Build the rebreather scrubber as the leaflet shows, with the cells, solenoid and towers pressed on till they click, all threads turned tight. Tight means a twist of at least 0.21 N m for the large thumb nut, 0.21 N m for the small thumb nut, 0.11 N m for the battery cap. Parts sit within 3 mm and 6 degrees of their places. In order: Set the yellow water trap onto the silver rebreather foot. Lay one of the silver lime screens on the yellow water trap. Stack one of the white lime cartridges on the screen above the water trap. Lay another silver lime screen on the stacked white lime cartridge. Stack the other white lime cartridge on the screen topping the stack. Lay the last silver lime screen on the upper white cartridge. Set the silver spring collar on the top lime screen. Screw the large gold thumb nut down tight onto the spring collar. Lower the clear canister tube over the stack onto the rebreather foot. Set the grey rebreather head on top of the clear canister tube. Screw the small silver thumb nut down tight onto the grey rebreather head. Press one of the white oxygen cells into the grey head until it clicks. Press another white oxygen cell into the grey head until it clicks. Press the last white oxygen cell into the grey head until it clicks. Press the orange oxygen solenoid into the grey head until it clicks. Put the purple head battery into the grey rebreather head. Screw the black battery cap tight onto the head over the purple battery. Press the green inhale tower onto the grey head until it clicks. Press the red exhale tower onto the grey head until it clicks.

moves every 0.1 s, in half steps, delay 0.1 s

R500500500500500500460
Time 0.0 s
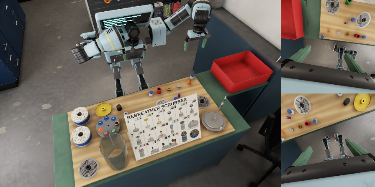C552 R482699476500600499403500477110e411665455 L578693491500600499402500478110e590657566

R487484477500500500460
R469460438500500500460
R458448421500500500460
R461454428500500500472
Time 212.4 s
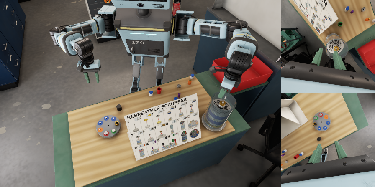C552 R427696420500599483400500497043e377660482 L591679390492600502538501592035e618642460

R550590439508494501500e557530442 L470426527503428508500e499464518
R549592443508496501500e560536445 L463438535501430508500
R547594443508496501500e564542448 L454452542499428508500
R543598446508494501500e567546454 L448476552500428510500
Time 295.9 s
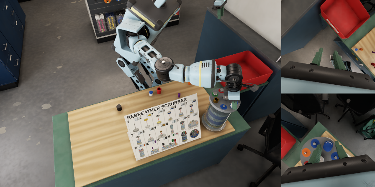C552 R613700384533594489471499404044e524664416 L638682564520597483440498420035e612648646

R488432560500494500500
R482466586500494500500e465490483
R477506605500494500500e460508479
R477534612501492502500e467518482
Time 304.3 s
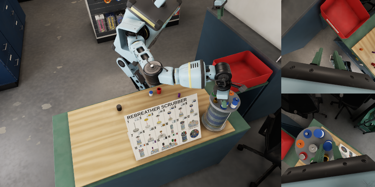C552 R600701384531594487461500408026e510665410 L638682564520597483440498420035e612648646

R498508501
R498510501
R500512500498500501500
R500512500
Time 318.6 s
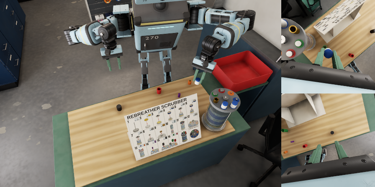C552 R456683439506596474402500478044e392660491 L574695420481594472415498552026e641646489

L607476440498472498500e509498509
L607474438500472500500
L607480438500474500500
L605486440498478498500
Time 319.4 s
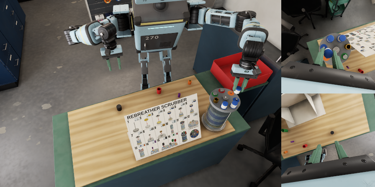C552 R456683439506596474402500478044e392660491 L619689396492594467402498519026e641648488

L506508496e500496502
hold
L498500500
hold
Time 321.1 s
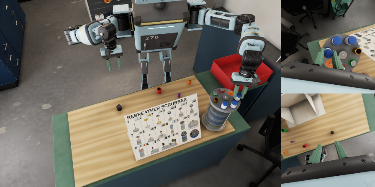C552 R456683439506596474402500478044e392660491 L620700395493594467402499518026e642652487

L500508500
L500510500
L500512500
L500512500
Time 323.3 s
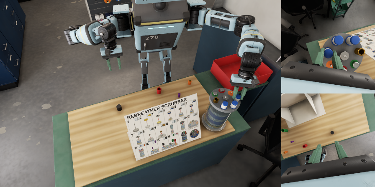C552 R456683439506596474402500478044e392660491 L620703395493594465402499518026e643654488

L498498500
hold
hold
L498498500500500500518
hold
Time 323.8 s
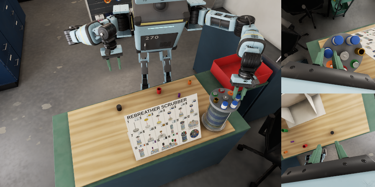C552 R456684439506596474402500478044e392660491 L620703395493594466402499518026e642654488

L498498500
hold
hold
hold
hold
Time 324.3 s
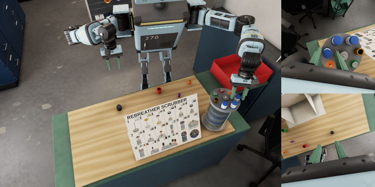C552 R456684439506596474402500478044e392660491 L619702395493594466402499518044e642654487

L500470500
L500440504
L490424523502500500500
L478434550506500498500e514464525
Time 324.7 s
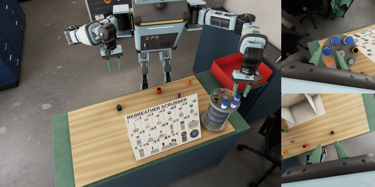C552 R456684439506596474402500478044e392660491 L619692397493594467402499518044e642650489

L468476576508500499500e531474541
L462522595508500499500
L462552599510500499500
L460560597510500499500
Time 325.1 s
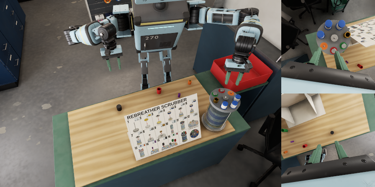C552 R456684439506596474402500478044e392660491 L611693416494596472402499518044e650648498

L460568595512500499500e528516530
L460570593512500499500e522514526
L460572593512500499500e518520520
L463574591512500499500e513522513
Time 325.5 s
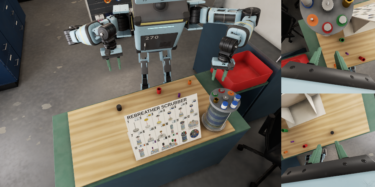C552 R456684439506596474402500478044e392660491 L602708436496598481402499517044e655652504

L463572589512500499500e509520509
L463574589514502499500e506522502
L465572587512502499500e502522498
L465576587512500497500
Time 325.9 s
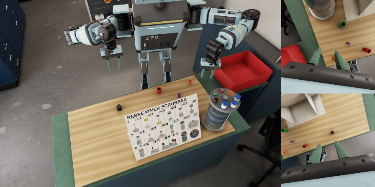C552 R456683439506596474402500478044e392660491 L593724456497599489402499518044e657656505

L465576587510500497500
L463576585510500499500
L465580583510500499500
L468582576508500499500e484538473
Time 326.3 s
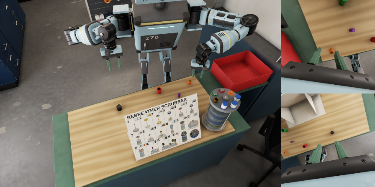C552 R456684439506596474402500478044e392660491 L587739472499600496402500517044e656662502

L475572556506500500500e484534477
L485558535
L495540518502500500500
L500522506
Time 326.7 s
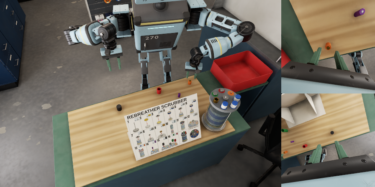C552 R456684439506596474402500478044e392660491 L582754483499600500401499517044e652671497

L500510500
L500504498
L500502498
hold
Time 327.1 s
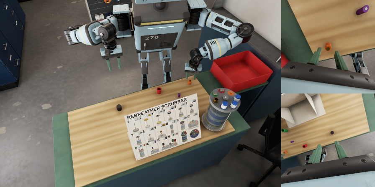C552 R456684439506596474402500478044e392660491 L582756483499600500402499517044e652672497

hold
L500524498500502500500
L500548498
L500550500500502500500
L500538500
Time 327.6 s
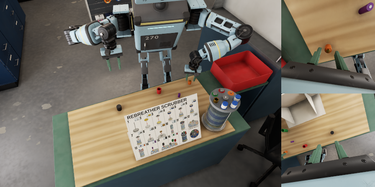C552 R456684439506596474402500478044e392660491 L582761483500600501402499518044e651675496

L500522500
L500510500
hold
hold
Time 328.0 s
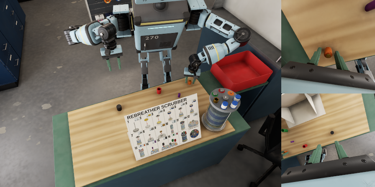C552 R456684439506596474402500478044e392660491 L582767483500600500402499519044e650678495

L500500500
hold
L500500500500500500472
hold
hold
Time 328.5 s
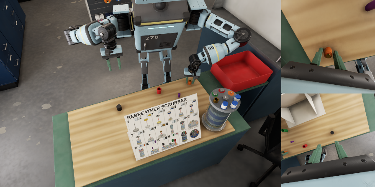C552 R456684439506596474402500478044e392660491 L582767483499600500402499519025e650678495

hold
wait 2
L500470498500498500500e504476500
L503436492500494500490
L512414471500484500500
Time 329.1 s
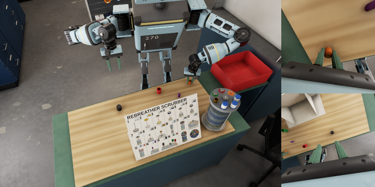C552 R456684439506596474402500478044e392660491 L582764483499600500402499518024e651677495

L524408450502472500500
L531406434502462500500
L532408428500456498500e511450515
L532412424500454498500e502454506
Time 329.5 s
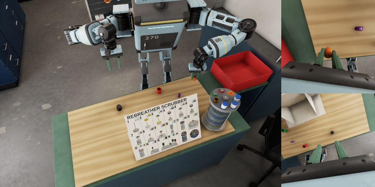C552 R456684439506596474402500478044e392660491 L587745473499600501400499499024e655666500

L534412423500452500500e498460504
L534414423500450500500e498462502
L535416421500452500500
L535416419500456500500
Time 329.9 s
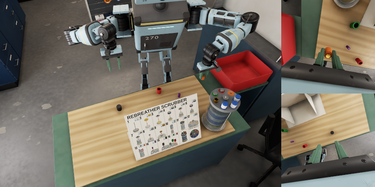C552 R456683439506596474402500478044e392660491 L595723454498600501409499459024e654655501

L537418421500460498500
L537418419498470498500
L537418417498480500500
L537422417500488500500e464466471
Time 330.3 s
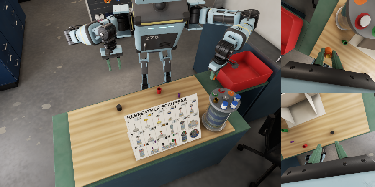C552 R456684439506596474402500478044e392660491 L603704436498600501423499436024e649649496

L537426415
L539434413498500498500
L539446413
L534476426
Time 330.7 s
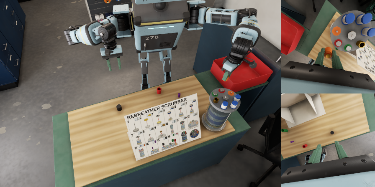C552 R456684439506596474402500478044e392660491 L612689418498600500425499434024e638644487

L525510444
L517524467
L507522487
L502514496
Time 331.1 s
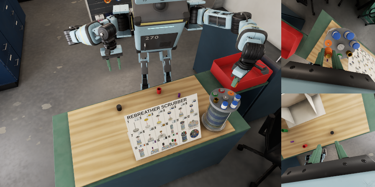C552 R456684439506596474402500478044e392660491 L616690407498600500425499434024e632646482

hold
hold
hold
L502524502e506506500
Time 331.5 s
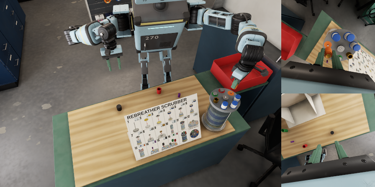C552 R456684439506596474402500478044e392660491 L616691407498600500425499434024e632647482

L502544502500500502500e513514507
L502542500
L500528500
L500518500
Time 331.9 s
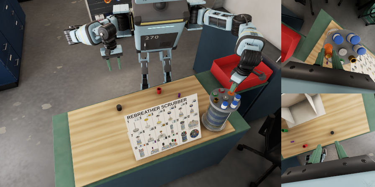C552 R456684439506596474402500478044e392659491 L617699407498600500425498434024e634650482

L500508500
L500504500
hold
hold
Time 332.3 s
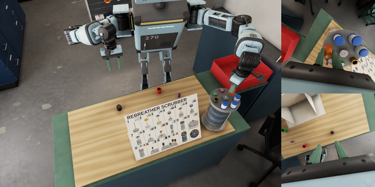C552 R456684439506596474402500478044e392659491 L617701407498600500425498434024e635650482

hold
L500502500
L500506500
L500510500
L500512500
L500510500
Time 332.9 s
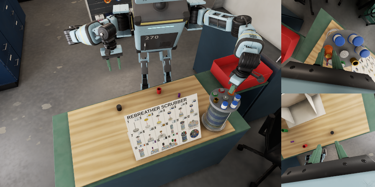C552 R456684439506596474402500478044e392659491 L617702407498600500425498434024e635651482

L500510500
L500510500
L500514500
L500520500
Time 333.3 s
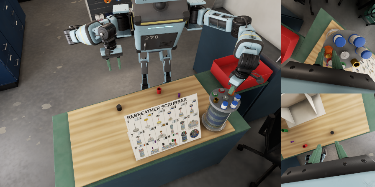C552 R456683439506596474402500478044e392659491 L617703407498600499425498434024e635652482

L500524500
L500528500
L500534500
L500538500
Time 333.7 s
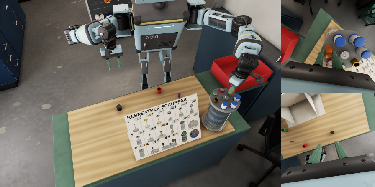C552 R456684440506596474402500478044e392659491 L617703407498600499425498434024e635652482

L500542500
L502502496500500500500
L502502498502500502500
hold
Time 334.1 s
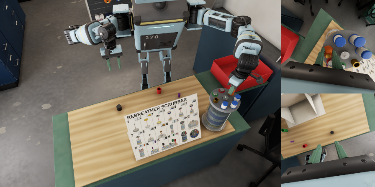C552 R456684439506597474402500478044e392660491 L617703407498600499425498434024e635652482

hold
hold
hold
L500500502
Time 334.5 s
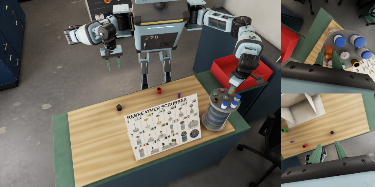C552 R456683439506596474402500478044e392659491 L617703407498600500425498434024e635652482

L500498502
hold
hold
L500498500500500500519
hold
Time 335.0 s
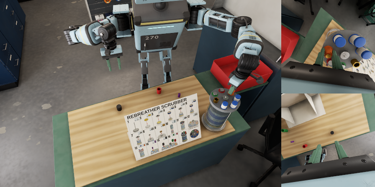C552 R456684439506596474402500478044e392659491 L617703407498600500425498434024e635652482

hold
hold
L500500500
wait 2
L500470500
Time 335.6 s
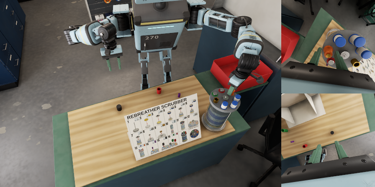C552 R456684439506596474402500478044e392659491 L617703407498600500425498434043e635652482

L498440502
L483422515498506500500
L466432529496514498500e509458519
L446478544494520496500e522476524
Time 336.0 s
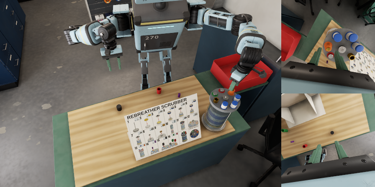C552 R456684439506596474402500478044e392659491 L614690410498600499423497436043e635645484

L431530555493524493500
L429562556493526493500
L429570555490530495500
R500500500 L429576554490532495500
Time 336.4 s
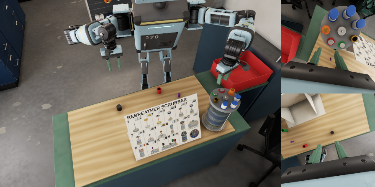C552 R456684439506596474402500478044e392659492 L599697421502600492412498452043e642648489

L433578555488534495500e512520505
L434580553488534497500e506518500
L434580551488534499500
L434582549488534499500
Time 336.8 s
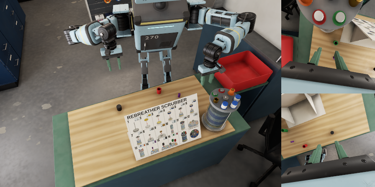C552 R456684439506596474402500478044e392660491 L585714433503598483403499475043e643653489

L434582549488532499500
L434584549488532499500
L436586549488532499500e474540474
L438586545490528501500e470544474
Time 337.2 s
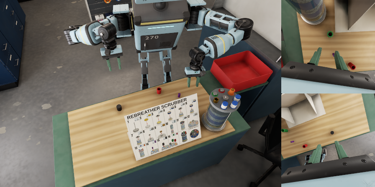C552 R456684439506596474402500478044e392660491 L570733443499596473400499500043e639661484

L442586543492524501500e466552473
L455578534492520501500e472552480
L472564522494514502500e483544489
L487542509
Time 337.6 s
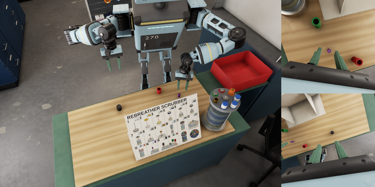C552 R456684439506596474402500478044e392660491 L559750451494594467401499517043e633672479

L498524502
L500512500
hold
hold
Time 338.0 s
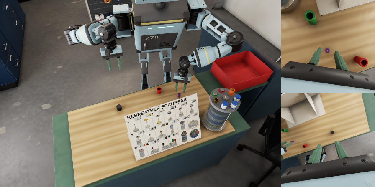C552 R456684439506596474402500478044e392660491 L558755452493594467402499518043e632674479

L502500500
hold
hold
L500528500500500500494
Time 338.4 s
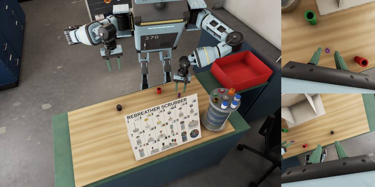C552 R456684439506596474402500478044e392660491 L558755452493594467402499518043e632674479

L500552498
L500542498
L498516500
L500504500
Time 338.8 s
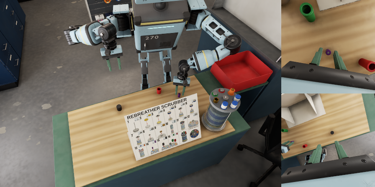C552 R456684439506596474402500478044e392660491 L558763452493594467402499518037e631680479

hold
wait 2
L500500500500500500476
hold
hold
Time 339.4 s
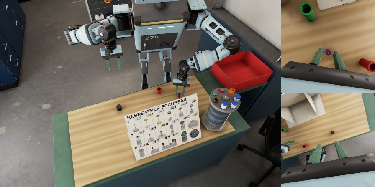C552 R456684439506596474402500478044e392660491 L558763452493594467402499518025e631680479

hold
L500500500500500500494
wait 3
L500468500e502474498
L502432496500498500500e508450499
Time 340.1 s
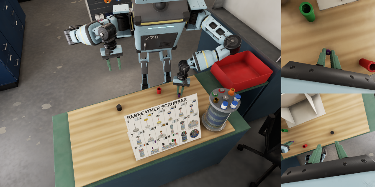C552 R456684439506596474402500478044e392659491 L558763452493594467402499518016e632678479

L509404485500490500500e514438503
L518390471500482500500e519434510
L526386456500478500500e515430511
L531392444502476500500
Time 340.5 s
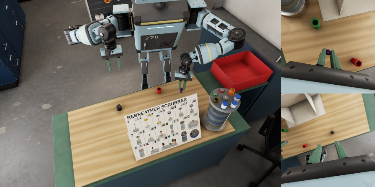C552 R456684439506596474402500478044e392659492 L560744449495594466401499511016e634667480

L537398437502472500500
L540400433500472500500
L542404431498472498500e499452508
Re498496502 L544404427498474498500e494454505
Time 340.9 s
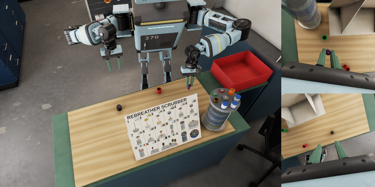C552 R456684439506596474402500478044e392659492 L569718434502594467401498489016e637653483

L542406423500478500500e492462503
L544412423500482500500e486468499
L544410421498490500500e482468497
L545416419e475474490
